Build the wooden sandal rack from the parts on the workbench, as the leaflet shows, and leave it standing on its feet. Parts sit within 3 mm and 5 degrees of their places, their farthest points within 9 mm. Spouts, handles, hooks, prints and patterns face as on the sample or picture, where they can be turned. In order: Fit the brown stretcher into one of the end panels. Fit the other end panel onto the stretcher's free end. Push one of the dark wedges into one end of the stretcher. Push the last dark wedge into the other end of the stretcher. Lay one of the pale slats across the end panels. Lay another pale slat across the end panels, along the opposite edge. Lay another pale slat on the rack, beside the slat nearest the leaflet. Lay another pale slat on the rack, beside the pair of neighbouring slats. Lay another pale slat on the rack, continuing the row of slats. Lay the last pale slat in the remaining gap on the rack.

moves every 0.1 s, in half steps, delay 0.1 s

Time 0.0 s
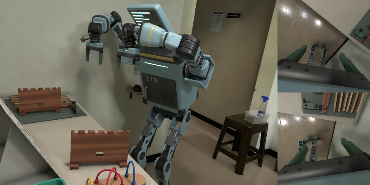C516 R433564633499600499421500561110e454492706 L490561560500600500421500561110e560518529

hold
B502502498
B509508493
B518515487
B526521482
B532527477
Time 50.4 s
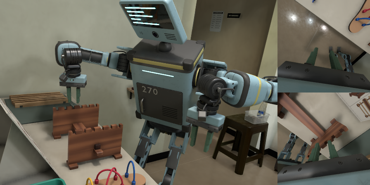C516 R430592514503599510400503504028e403543581 L560595430500600500423499564039e633544456

R427502598493530502500
R427508598494530500500
R426512597495530503500
R427516595495528503500
R427522595495528503500
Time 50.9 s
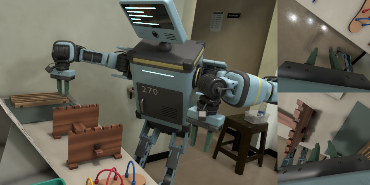C516 R410593542503600502405502532028e407550617 L560594430499600500423499564039e633544456

R427530595493528505500e547528593
R427536595495528506500e551530582
R429540592495528506500e548524570
R429540592496528505500e548516561
R429542592496528505500e545512552
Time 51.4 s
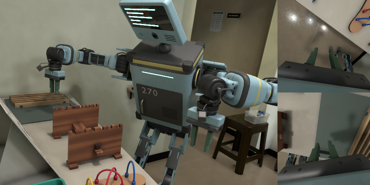C516 R389602569498600496417501556028e420558641 L560594430500600500423499564039e633545456

R429542592495528506500e539514544
R430542595495530506500e535514535
R429540592496528507500e528510526
R437544583498524506500e517506517
R447544568498520506500e509506511
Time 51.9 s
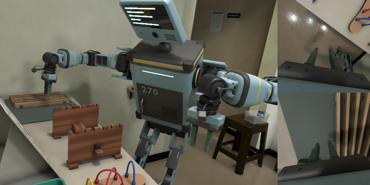C516 R370614595492599493436500577028e431561652 L560595430500600500423499564039e633544456

R467544542499514504500e503506505
R484540518e500508500 Le500506500
R495524506
hold
hold
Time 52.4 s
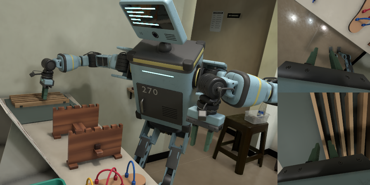C516 R362624606488599493444500583028e432562653 L560594430499600500423499564039e633545456

hold
hold
R498516499
R500532497
R501536498499502502500
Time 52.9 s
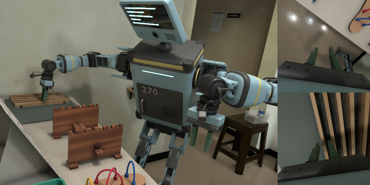C516 R362627606488599493444499583028e432562653 L560594430500600500423499564039e633545456

R500532500499502502473
R500520500
hold
hold
R501496498
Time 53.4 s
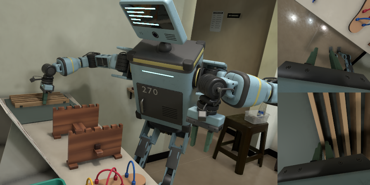C516 R362632606487599493445499583011e431563652 L560594430500600500423499564039e633545456

R504478495498498499500
R508454488500496500500
R518440463500486500500e502500501
R533436436500476500500
R546438415500470500500
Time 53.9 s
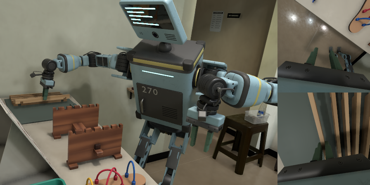C516 R365622600488599491439500579011e432562653 L560595430500600500423499564039e633545456

R552444405500466500500
R555446402500464500500e469494471
R555448402501464498500e465496465 Le502490501
R553448401498464499500e460492458
R552448402498464499500
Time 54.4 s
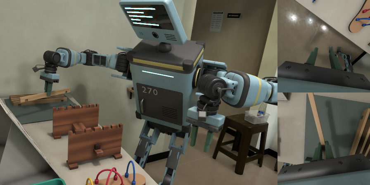C516 R379606573492599488416499554011e425560647 L560594430500600500423500564039e633544456

R553450403500466500500
R556452400500464500500
R557458399500464500500
R558464397500464500500
R558474395498464499500
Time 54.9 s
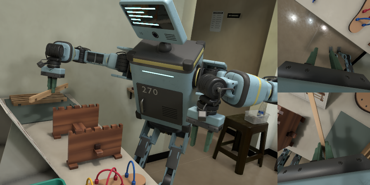C516 R395593545496599486403499523011e412554630 L560594430500600500423499564039e633544456

R558482395498464499500
R558490395500464500500e469472400
R559496393500464500500e477470394
R558498392500464500500e485474391
R559500393500464500500e495480385
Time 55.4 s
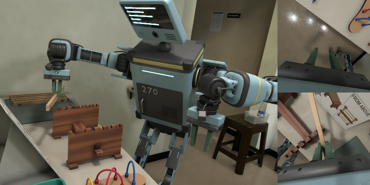C516 R411590515502599486401500488011e403546602 L560595430500600500423500564039e633544456

R559498393497464500500e504482388
R558500395497466500500e511488391
R556502400500468500500e518490395
R548506412500472500500e523492404
R533516439497480500500
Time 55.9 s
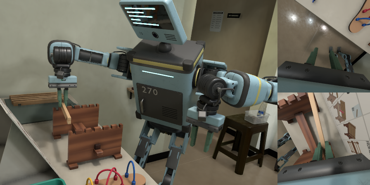C516 R428590486506599487410500456011e405542570 L560594430500600500423500564039e633544456

R516528469497490500500
R505518488500496500500
hold
R500500500500500500500
hold
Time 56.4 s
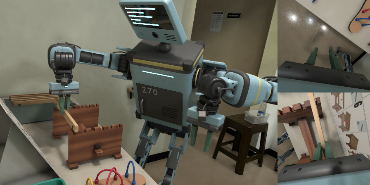C516 R431595479507599488414500450011e408543561 L560594430500600500423499564039e633544456

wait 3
R500500503
hold
R500498500
hold
hold
R500504497
